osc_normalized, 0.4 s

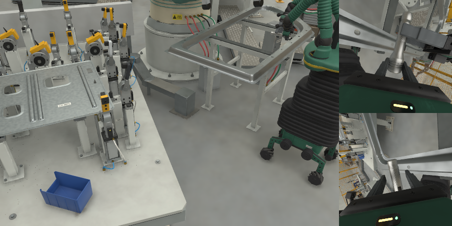R 477 -38 507, 0 70 -71, 0 -71 -70, 64. L 388 -40 509, 13 -69 -71, 7 -71 70, 42. Base. Camera -419 2345 1442, 53 -60 -59, -75 -66 0

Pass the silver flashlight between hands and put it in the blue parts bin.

[-0.002, -0.052, 0.050, 0.000, 0.000, 0.000, -0.19, 0.000, 0.000, 0.000, 0.000, 0.000, 0.000, 0.42, 0.000, 0.000, 0.000]
